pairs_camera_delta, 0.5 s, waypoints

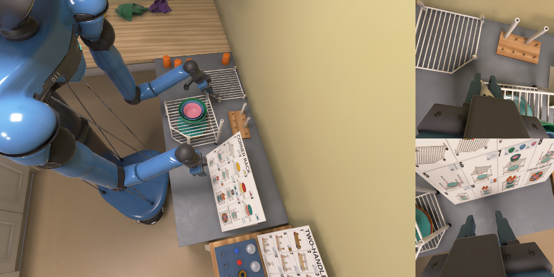R -24 143 1019, 27 38 88, 13 90 -43, 44. L 14 -277 1254, 43 30 85, 20 89 -41, 18. Base. Camera 1997, 7 -44 -90

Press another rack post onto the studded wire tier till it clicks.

R: position x=+0 y=+0 z=+0 | L: position x=-1 y=-1 z=-3 rotation rx=-0.1 ry=-0.6 rz=+0.3 grip=-18 | base forward=+0 left=+0 turn_left=+0.0
